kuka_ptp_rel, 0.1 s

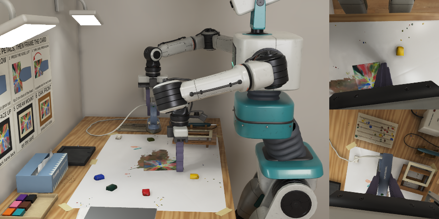R joints 99 59 -106 98 93 -81 -59, 471 -328 125, 0 0 -100, -99 -13 0, 29. L joints 79 21 -105 113 -107 77 -76, 331 40 13, 0 0 -100, -15 99 0, 0. Torso joints 334. Base. Camera 231 1567 617, 10 -97 -24, -100 -10 -1

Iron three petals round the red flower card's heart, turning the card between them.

R: PTP_REL {A1 -0.04, A2 -0.06, A3 -0.01, A4 -0.13, A5 0.03, A6 0.02, A7 -0.08}
R: GRIP(0.0)
L: PTP_REL {A1 -0.24, A2 -0.37, A3 -0.01, A4 -0.45, A5 -0.06, A6 -0.03, A7 0.45}
